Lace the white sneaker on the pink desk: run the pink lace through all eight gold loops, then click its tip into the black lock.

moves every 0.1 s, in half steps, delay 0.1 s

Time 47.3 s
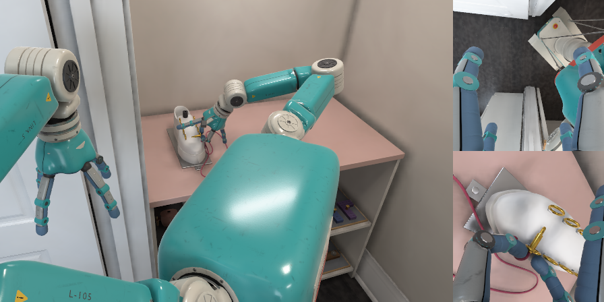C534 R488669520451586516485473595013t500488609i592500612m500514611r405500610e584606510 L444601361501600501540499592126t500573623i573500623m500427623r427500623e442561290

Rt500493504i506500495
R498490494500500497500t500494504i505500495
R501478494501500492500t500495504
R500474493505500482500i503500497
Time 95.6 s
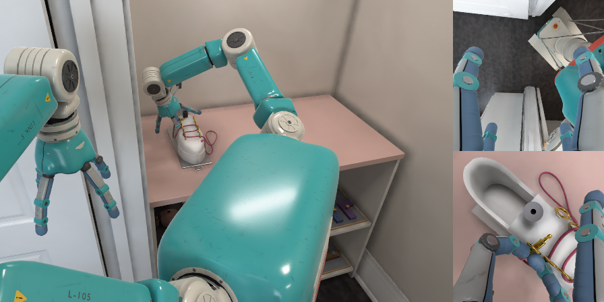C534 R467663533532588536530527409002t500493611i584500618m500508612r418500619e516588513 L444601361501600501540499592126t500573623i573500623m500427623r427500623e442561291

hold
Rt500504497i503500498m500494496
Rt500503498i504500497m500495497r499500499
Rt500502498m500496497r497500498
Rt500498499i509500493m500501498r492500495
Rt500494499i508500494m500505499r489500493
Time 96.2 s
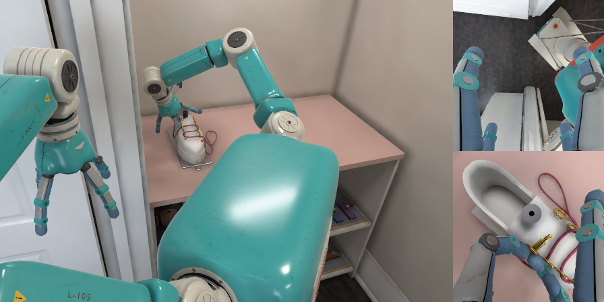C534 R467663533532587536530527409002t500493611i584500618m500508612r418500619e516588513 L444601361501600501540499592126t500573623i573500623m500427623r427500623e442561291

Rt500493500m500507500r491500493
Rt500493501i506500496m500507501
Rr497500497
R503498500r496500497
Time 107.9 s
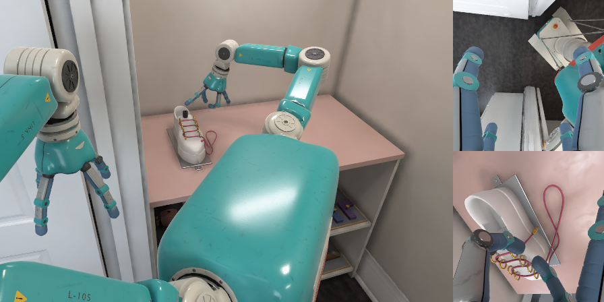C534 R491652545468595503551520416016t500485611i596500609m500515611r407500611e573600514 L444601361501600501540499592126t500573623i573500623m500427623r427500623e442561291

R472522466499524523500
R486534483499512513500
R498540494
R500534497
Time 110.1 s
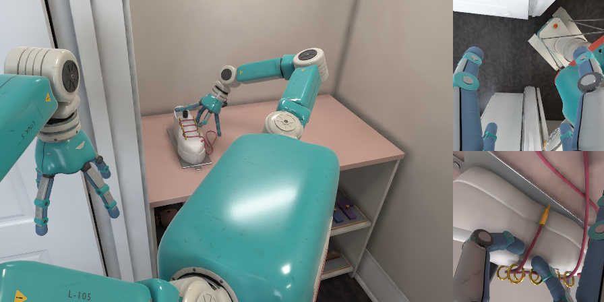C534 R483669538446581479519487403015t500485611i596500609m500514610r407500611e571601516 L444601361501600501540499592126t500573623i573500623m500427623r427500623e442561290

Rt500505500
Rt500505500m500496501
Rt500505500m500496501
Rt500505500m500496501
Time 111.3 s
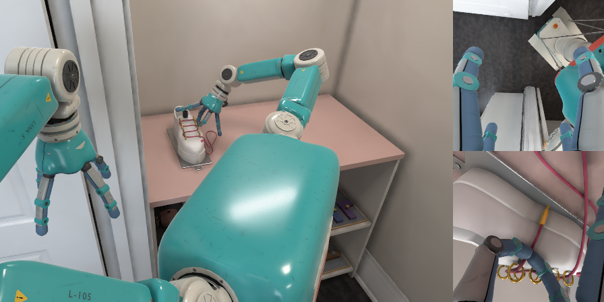C534 R483668538446581479519488403000t500496613i595500610m500507612r408500612e572601516 L444601361501600501540499592126t500573623i573500623m500427623r427500623e442561290

R503490500500496500500i495500504r505500504
R508482504505484497500i495500504m500490493r504500503
R515476507511468492500i494500504m500491494
R516472509521450488500t500505496i498500501m500493496r501500500
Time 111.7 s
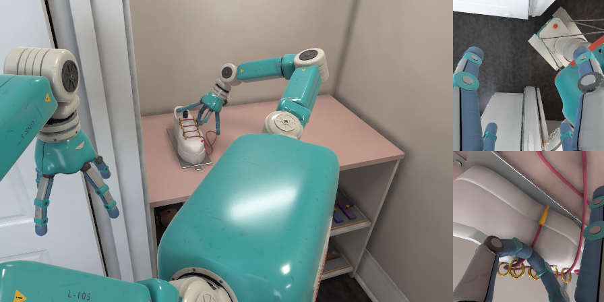C534 R484667538447582477524489404000t500496613i589500615m500507613r413500616e572601516 L444601361501600501540499592126t500573623i573500623m500427623r427500623e442561290

R515468511530436484500i501500499r498500498
R517466510535432480500i501500499r497500497
R520468511540432480500i499500500r495500496
R521470512541432481500i499500500r494500496
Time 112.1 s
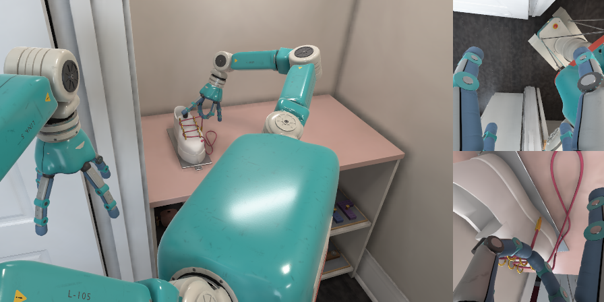C534 R488661541468592476562501421000t500496614i587500616m500507613r416500618e566599517 L444601361501600501540499592126t500573623i573500623m500427623r427500623e442561290

R522470514539432483500
R526474521530436484500
R530478525521438485500
R531484530514440488500i501500500
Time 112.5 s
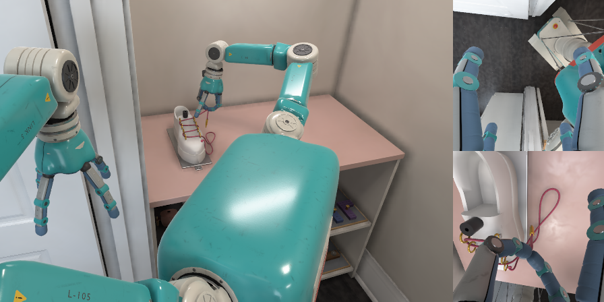C534 R494655545489599492592507462000t500496614i585500616m500507613r411500615e564598518 L444601361501600501540499592126t500573623i573500623m500427623r427500623e442561290

R532486532510442490500
R532486532507444493500
R533484530507446495500
R528486527505452497500
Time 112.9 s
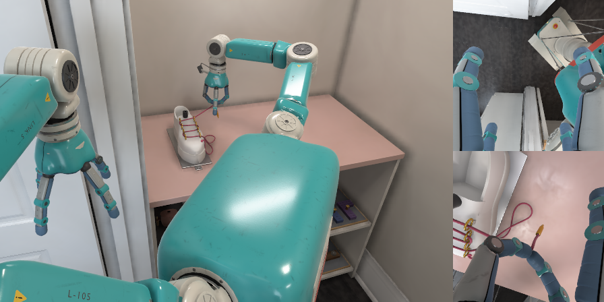C534 R500652551499600497600502504000t500496614i587500616m500507613r410500614e564597518 L444601361501600501540499592126t500573623i573500623m500427623r427500623e442561290

R522490521504462499500
R514494512503478500500
hold
hold
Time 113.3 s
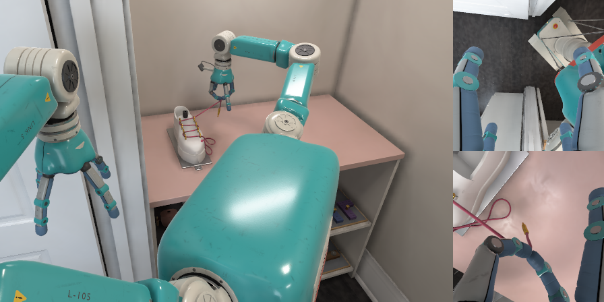C534 R505651556500600500595500532000t500496614i587500616m500507613r410500614e566598517 L444601361501600501540499592126t500573623i573500623m500427623r427500623e442561290

hold
hold
hold
R500498497
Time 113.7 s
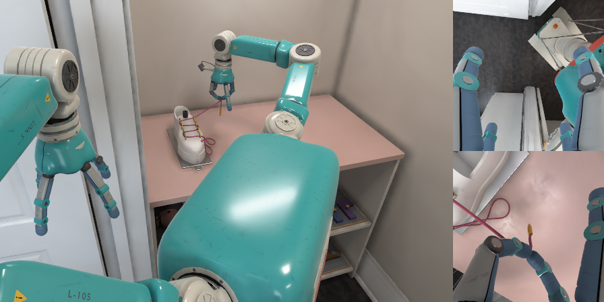C534 R505651556500600500595500532000t500496614i587500616m500507613r410500614e566598517 L444601361501600501540499592126t500573623i573500623m500427623r427500623e442561290

hold
hold
hold
R500498500
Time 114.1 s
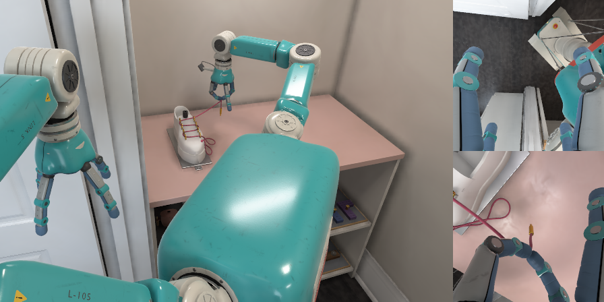C534 R505651556500600500595500532000t500496614i587500616m500507613r410500614e566598517 L444601361501600501540499592126t500573623i573500623m500427623r427500623e442561290

R500508497
R503526491
R507542485
R509550484
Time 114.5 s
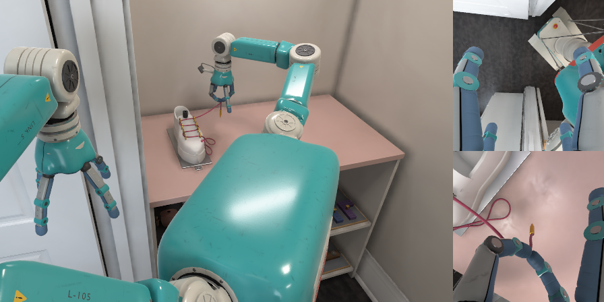C534 R505653555500600500595500532000t500496614i587500616m500507613r410500614e566598517 L444601361501600501540499592126t500573623i573500623m500427623r427500623e442561290

R509552484
R507554483
R508554480
R509550474
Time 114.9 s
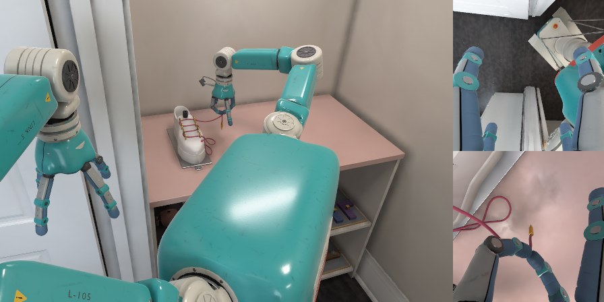C534 R507665552500600500595500532000t500496614i587500616m500507613r410500614e568599517 L444601361501600501540499592126t500573623i573500623m500427623r427500623e442561290

R513548469
R513546466
R512544465
R512546465
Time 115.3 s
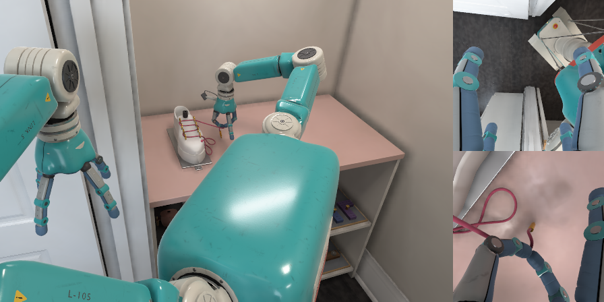C534 R509676546500600500595500532000t500496614i587500616m500507613r410500614e570600516 L444601361501600501540499592126t500573623i573500623m500427623r427500623e442561290

R512542468
R512538472
R510526479
R505510489
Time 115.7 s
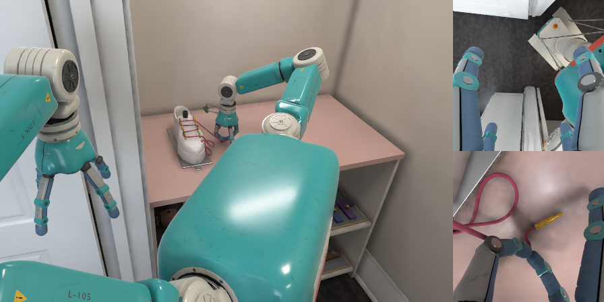C534 R511686539500600501595500532000t500496614i587500616m500507613r410500614e571601516 L444601361501600501540499592126t500573623i573500623m500427623r427500623e442561290

R500500497498500501500
hold
hold
Rt500504496i501500499m500495496r499500499
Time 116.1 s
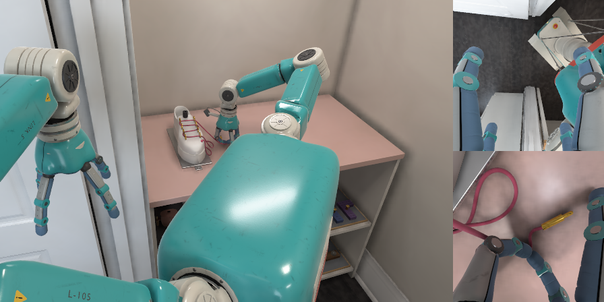C534 R511687538500600500595500532000t500496614i586500616m500507613r410500614e571601516 L444601361501600501540499592126t500573623i573500623m500427623r427500623e442561290

Rt500498497i504500497m500500497r497500497
Rt500491498i508500494m500507498
Rt500488498i509500493m500510498r496500496
Rm500510500r496500497
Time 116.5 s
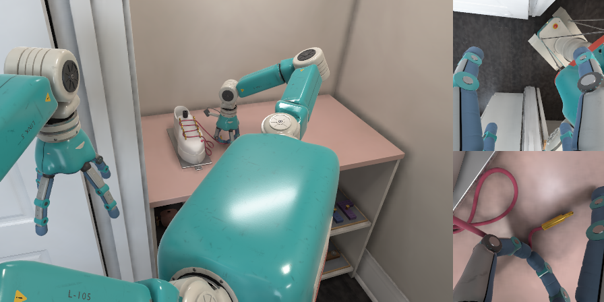C534 R511687538500600500595500532001t500493611i590500614m500508611r410500614e571601516 L444601361501600501540499592126t500573623i573500623m500427623r427500623e442561290

hold
Rm500503501r496500497
Rr497500497
R501494504r497500497
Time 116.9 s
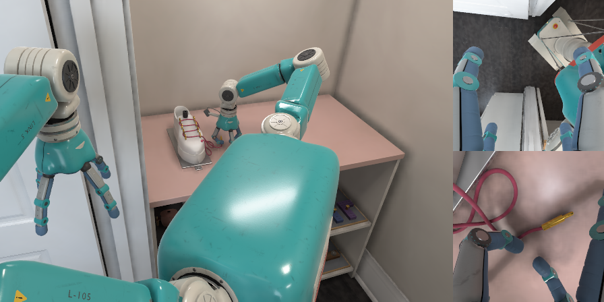C534 R511687538500600500595500532020t500483611i596500609m500517611r407500612e571601516 L444601361501600501540499592126t500573623i573500623m500427623r427500623e442561290

R496484512r497500497
R493472522
R491460526r497500497
R491452528
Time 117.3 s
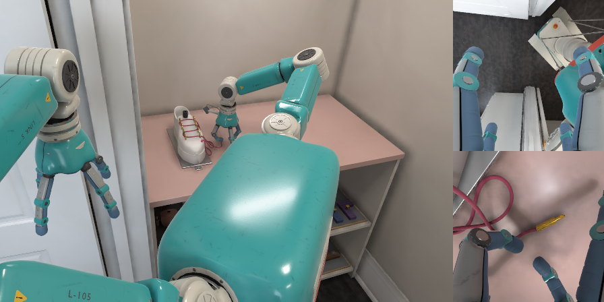C534 R510684540500600500595500532021t500483611i596500609m500517611r407500612e571601516 L444601361501600501540499592126t500573623i573500623m500427623r427500623e442561290

R490444531502500499500r497500497
R490440531r494500495
R490440531
R489444530r497500497
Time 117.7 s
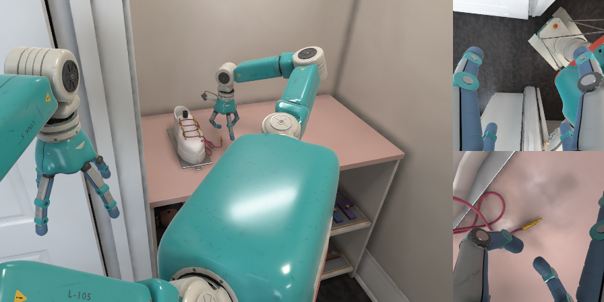C534 R508673546500600500595500532021t500483611i596500609m500517611r408500612e570600516 L444601361501600501540499592126t500573623i573500623m500427623r427500623e442561290

R491452526r498500498
R495464518
R499482508r498500498
Rr497500497
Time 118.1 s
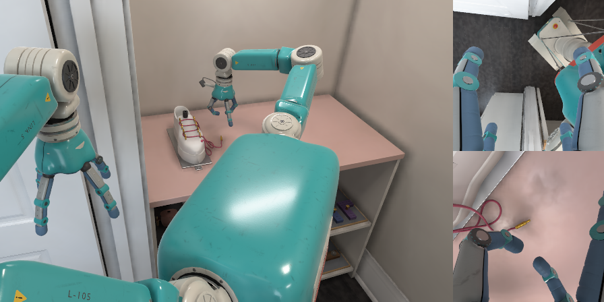C534 R506664552500600500595500532021t500483611i596500609m500517611r406500610e568599517 L444601361501600501540499592126t500573623i573500623m500427623r427500623e442561290

hold
hold
R502512489500506500500
R502526482500512500500
R504536475500516500500
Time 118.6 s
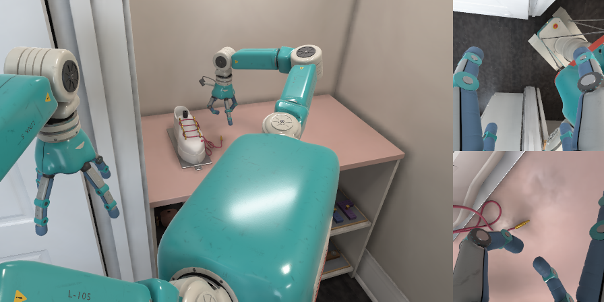C534 R506664551500600500595500530021t500483611i596500609m500517611r406500610e568599517 L444601361501600501540499592126t500573623i573500623m500427623r427500623e442561290

R504542471500520500500
R504546468500522500500
R503544469498520501500
R503538473498518501500
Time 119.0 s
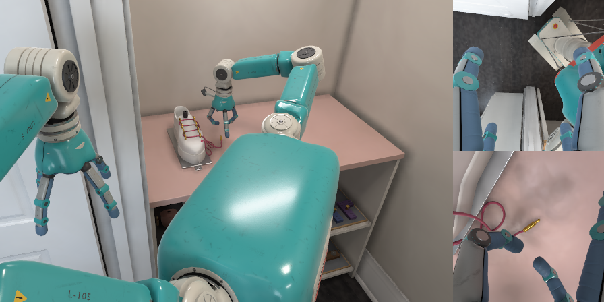C534 R507673546500600500599499517021t500483611i596500609m500517611r406500610e569600516 L444601361501600501540499592126t500573623i573500623m500427623r427500623e442561290

R503528481500514500500
R502516489
R501504494
hold
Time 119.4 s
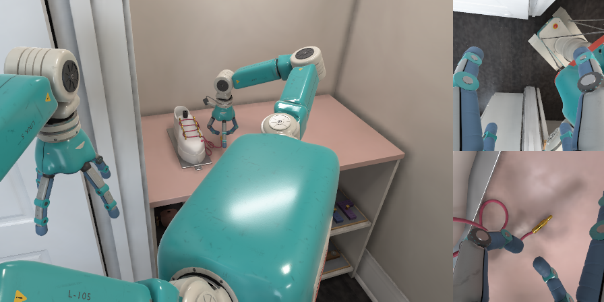C534 R507680541500600500600500507021t500483611i596500609m500517611r406500610e569600517 L444601361501600501540499592126t500573623i573500623m500427623r427500623e442561290

hold
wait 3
R501496502
hold
hold
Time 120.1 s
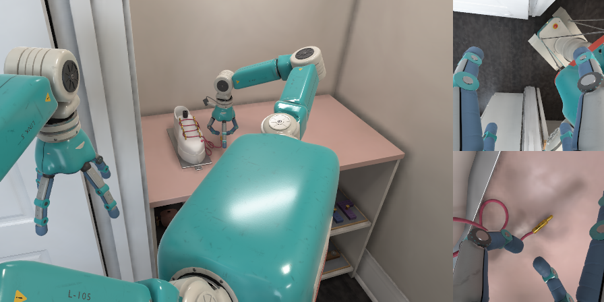C534 R507680542500600500600500507021t500483611i596500609m500517611r406500610e569600517 L444601361501600501540499592126t500573623i573500623m500427623r427500623e442561290

hold
R502512499
R501526502
R502532503
R502532503
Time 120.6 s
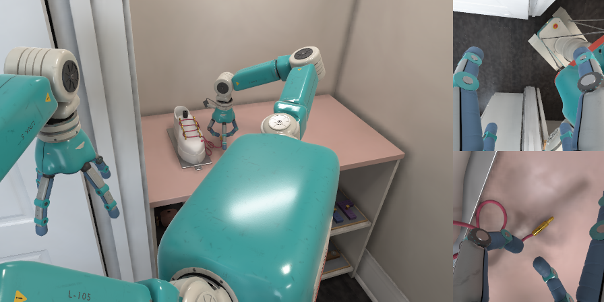C534 R507683542500600500600500507021t500483611i596500609m500517611r406500610e568600517 L444601361501600501540499592126t500573623i573500623m500427623r427500623e442561290

R503528500
R500520500
R500510500
hold
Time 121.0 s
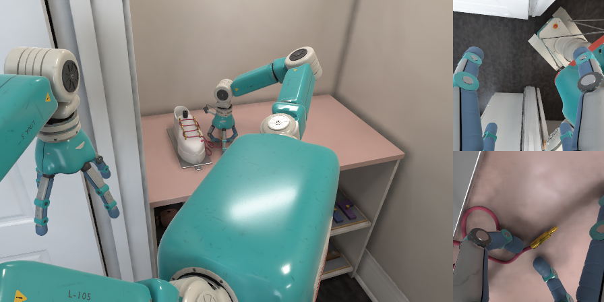C534 R507689542500600500600500507021t500483611i596500609m500517611r406500610e566601518 L444601361501600501540499592126t500573623i573500623m500427623r427500623e442561290

R502498499
hold
Rt500504500m500496500r498500498
R500498500t500505500m500495500
Rm500495500
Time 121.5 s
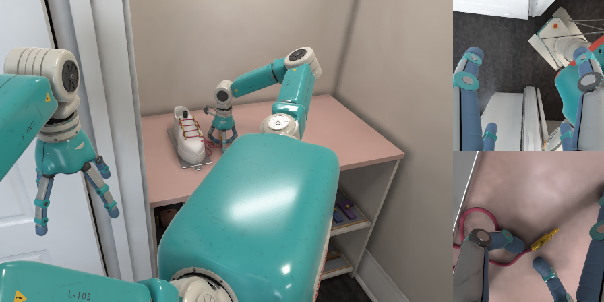C534 R507690542500600500600500507017t500485611i596500609m500516611r406500611e566601518 L444601361501600501540499592126t500573623i573500623m500427623r427500623e442561290

Rt500504500m500495500
Rt500504500m500495500
Rt500504500m500495500
Rt500504500m500495500
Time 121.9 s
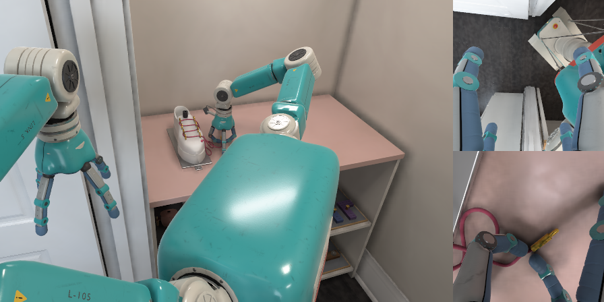C534 R507690542500600500600500507006t500490611i596500609m500510611r406500611e565602518 L444601361501600501540499592126t500573623i573500623m500427623r427500623e442561290

Rt500505500m500495500
Rt500505500m500495500
Rt500505500m500494501
Rm500495501
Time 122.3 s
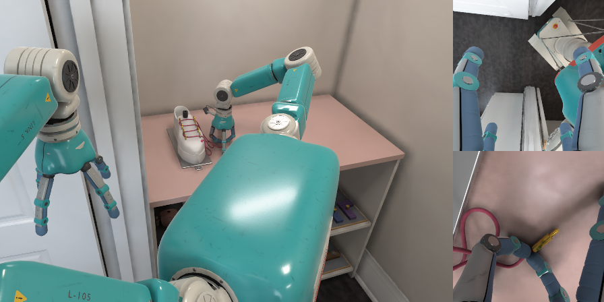C534 R507689542500600500600500507000t500494612i596500609m500506612r406500611e565601518 L444601361501600501540499592126t500573623i573500623m500427623r427500623e442561290

R500500500t500504497i499500501m500495496r498500498
Rt500507494i497500503m500490492r501500500
Rt500508494i495500504r504500503
Ri494500505r505500504
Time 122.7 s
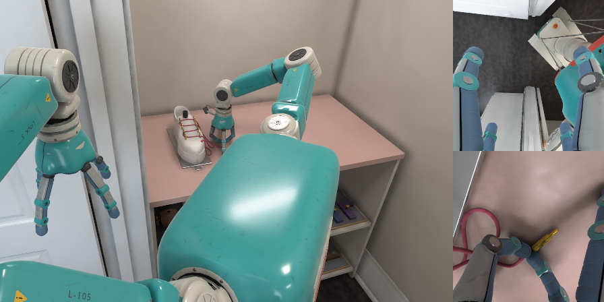C534 R507689542500600500600500507000t500494613i595500610m500506613r409500613e565601518 L444601361501600501540499592126t500573623i573500623m500427623r427500623e442561290

Ri495500504r504500503
R502498499i495500504r504500503
R502480499500496500500i495500504
R500456500500490500500i495500504
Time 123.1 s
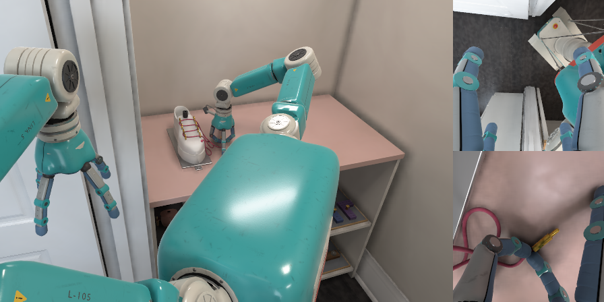C534 R507689542500600500600500508000t500495613i590500614m500506613r412500616e566601518 L444601361501600501540499592126t500573623i573500623m500427623r427500623e442561290

R497430502500482500500r502500501
R494412502498472501500
R487402506497462500500
R478402510493454497500i499500501r503500501
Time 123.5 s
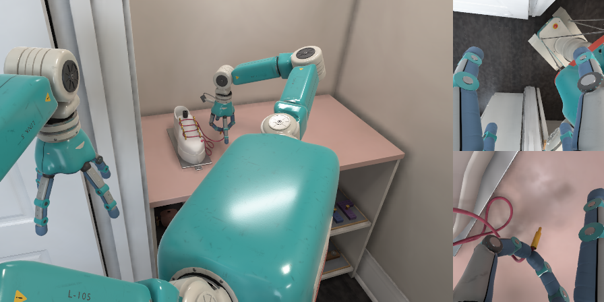C534 R506674542500600499597500524000t500495613i586500617m500506613r416500618e569600516 L444601361501600501540499592126t500573623i573500623m500427623r427500623e442561290

R468402513492444496500r504500502
R463402513491436494500r505500503
R458408512489430491500r505500503
R452418509488424486500e415486515
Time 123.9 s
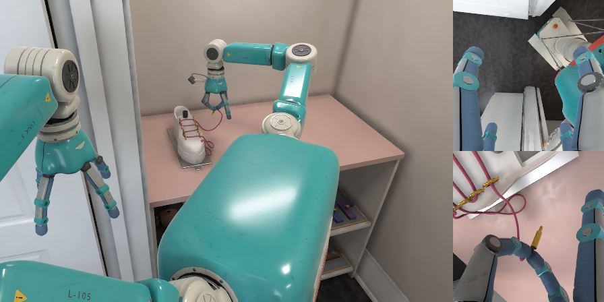C534 R499653545505600493579500562000t500495613i584500618m500506613r420500620e563598518 L444601361501600501540499592126t500573623i573500623m500427623r427500623e442561290

R444438500490418482500r502500501e403484511
R440458491491416480500e400488506
R438482485493416476500e401494501
R440496483496418473500e406498495
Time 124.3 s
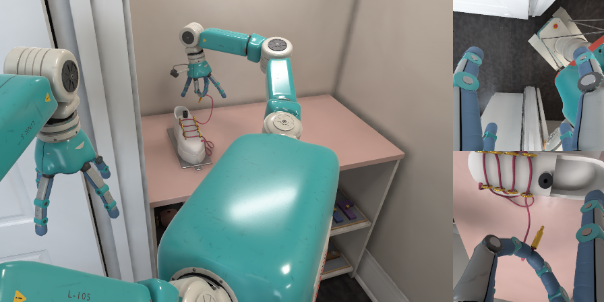C534 R488641545523597493530500595000t500495613i584500618m500506613r423500621e544596521 L444601361501600501540499592126t500573623i573500623m500427623r427500623e442561290

R443504481498428477500e418500491
R453510482501442480500
R466516487502462486500
R480518492501482492500
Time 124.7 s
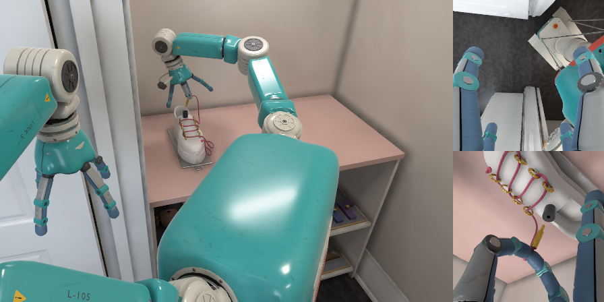C534 R476643541539592507481500598000t500495613i584500618m500506613r422500621e526595519 L444601361501600501540499592126t500573623i573500623m500427623r427500623e442561290

R492512496500494497500
hold
R502498499
hold
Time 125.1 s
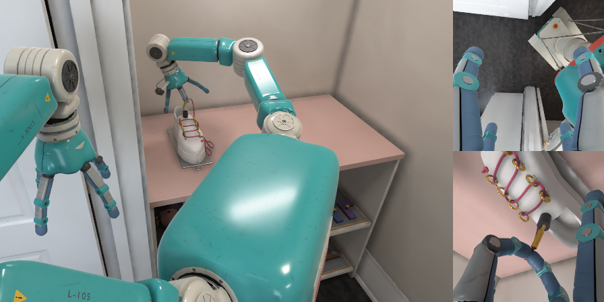C534 R475645541541591510477500597000t500495613i584500618m500506613r422500621e522596519 L444601361501600501540499592126t500573623i573500623m500427623r427500623e442561290

hold
hold
hold
R510500508
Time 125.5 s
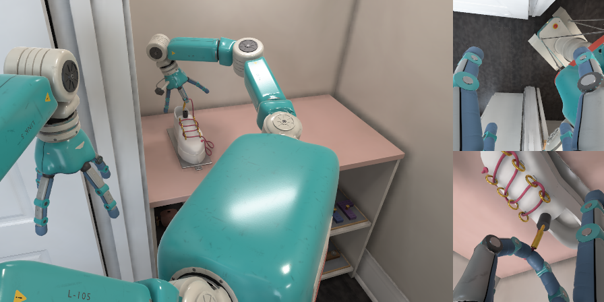C534 R474645541541591510477500597000t500495613i584500618m500506613r422500621e522596519 L444601361501600501540499592126t500573623i573500623m500427623r427500623e442561290

R516500513
R514500510
R507498503
hold
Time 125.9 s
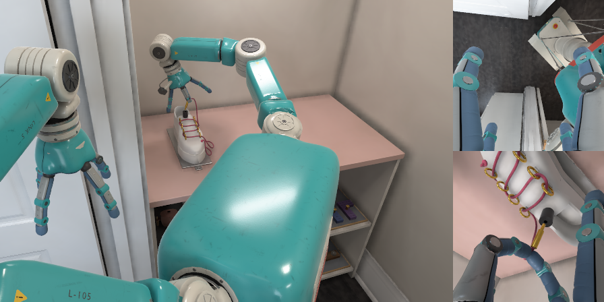C534 R477646543541591510477500597000t500495613i584500618m500506613r422500621e524597519 L444601361501600501540499592126t500573623i573500623m500427623r427500623e442561290

hold
hold
hold
hold
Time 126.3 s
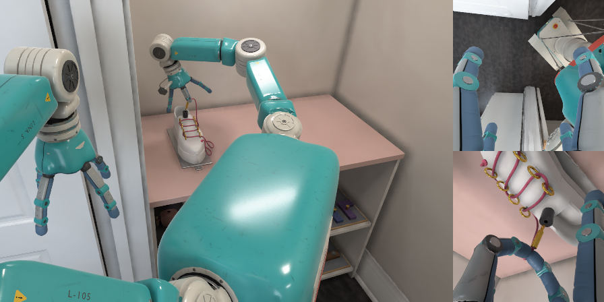C534 R477646543541591510477500597000t500495613i584500618m500506613r422500621e524597519 L444601361501600501540499592126t500573623i573500623m500427623r427500623e442561290

hold
hold
hold
hold
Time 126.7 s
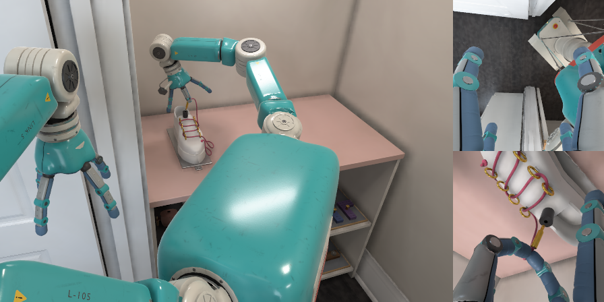C534 R477646543541591510477500597000t500495613i584500618m500506613r422500621e524597519 L444601361501600501540499592126t500573623i573500623m500427623r427500623e442561290

R499498498
hold
R499500498
R500502500
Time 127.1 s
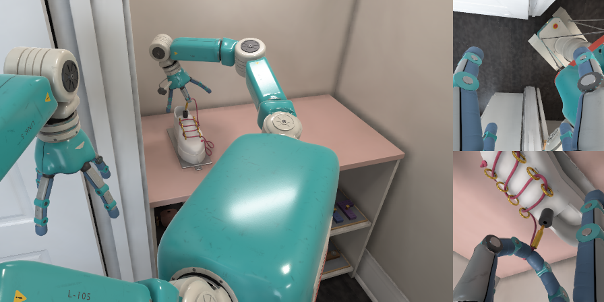C534 R476646543541591510477500597000t500495613i584500618m500506613r422500621e524597519 L444601361501600501540499592126t500573623i573500623m500427623r427500623e442561290

R502502499
R502502499
R502502499
R500502500
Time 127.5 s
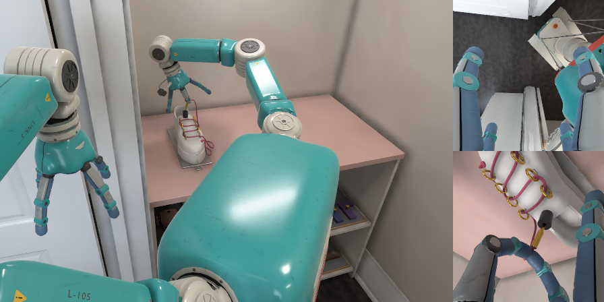C534 R476647543541591510477500597000t500495613i584500618m500506613r422500621e524597519 L444601361501600501540499592126t500573623i573500623m500427623r427500623e442561290

R499502498
R498502497
R496502498
R496502498
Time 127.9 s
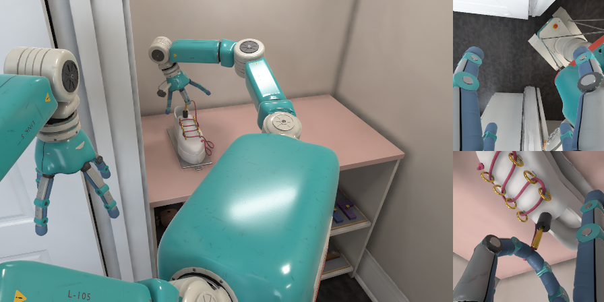C534 R476648542541591510477500597000t500495613i584500618m500506613r422500621e524597519 L444601361501600501540499592126t500573623i573500623m500427623r427500623e442561290

hold
R500500500
hold
hold
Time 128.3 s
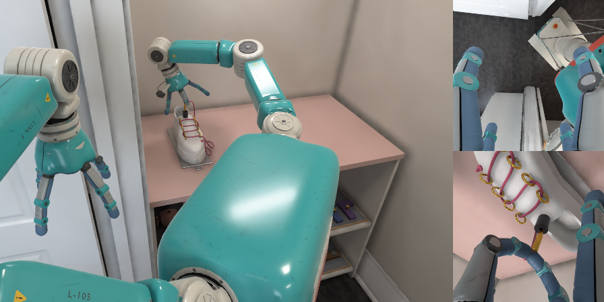C534 R475648542541591510477500597000t500495613i584500618m500506613r422500621e523598519 L444601361501600501540499592126t500573623i573500623m500427623r427500623e442561290

Rt500506495i502500499m500491494
Rt500505496i504500497m500493495r497500498
R504492499i505500497r495500497
R506488501i505500497r494500496
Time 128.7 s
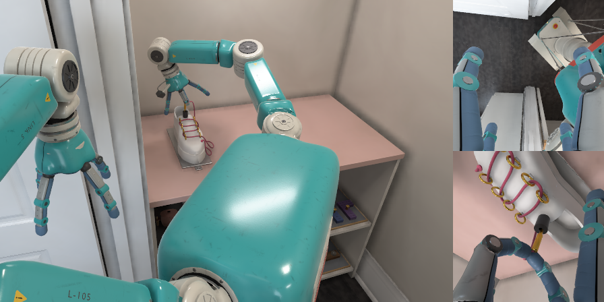C534 R475648542541591510477500597000t500495613i586500617m500506613r421500621e523598519 L444601361501600501540499592126t500573623i573500623m500427623r427500623e442561290

R506484501r494500497
R506486501i502500498
Ri501500499r497500498
R503494500i499500500
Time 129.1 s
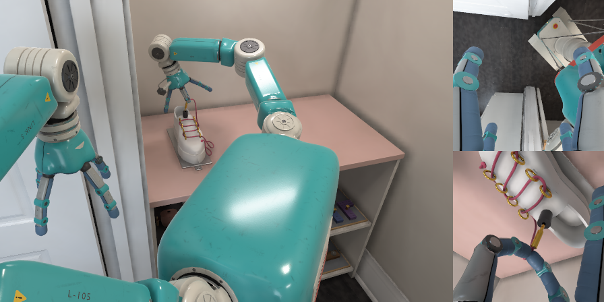C534 R476646542541591510477500597000t500495613i589500614m500506613r414500617e524597519 L444601361501600501540499592126t500573623i573500623m500427623r427500623e442561290

Ri497500502r498500499
Ri497500502r499500500
Rr501500500
Ri498500501m500492495r499500499
